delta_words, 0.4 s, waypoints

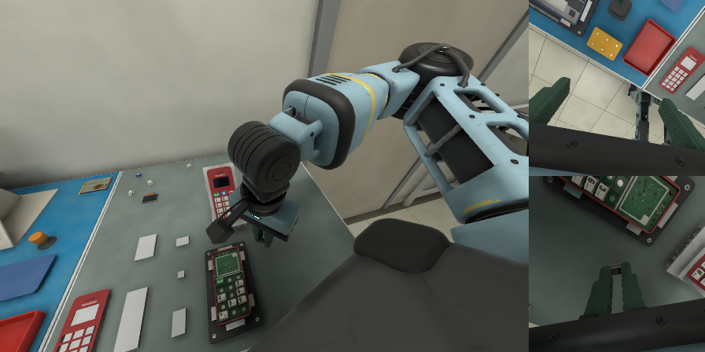R -1 342 180, 0 100 0, -87 0 50, 13. L -454 191 -69, 0 100 0, 82 0 57, 110. Base. Head -35 43. Camera 404, 0 68 73, 100 0 0

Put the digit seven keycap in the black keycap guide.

R left 36 down 1 near 54 ccw 25 close 3 L right 0 B500500500
